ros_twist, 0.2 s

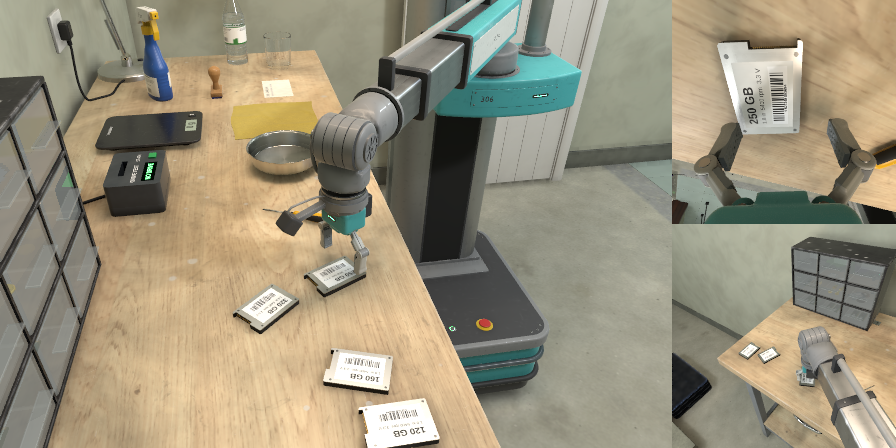R 621 -450 17, 0 -1 -100, -88 -47 0, 70. Camera 1270 -571 528, -82 14 -56, 17 99 0

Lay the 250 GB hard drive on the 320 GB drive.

twist: {linear: {x: 0.093, y: -0.064, z: 0.003}, angular: {x: 0.00, y: 0.00, z: -0.08}}
gripper: {position: 0.070}
